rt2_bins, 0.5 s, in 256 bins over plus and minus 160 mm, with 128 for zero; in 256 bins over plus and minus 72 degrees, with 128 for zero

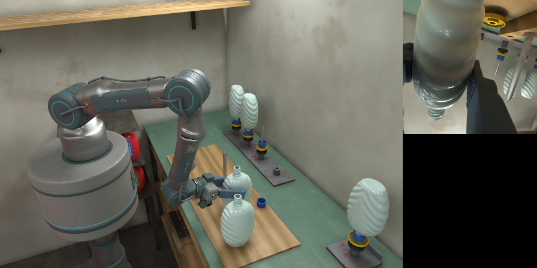R 516 -165 131, 95 18 -26, -17 98 4, 76. Base. Camera 103 -1009 867, 29 82 -49, 93 -36 -5

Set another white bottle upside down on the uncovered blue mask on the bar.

0 137 140 158 111 131 139 69 128 128 128
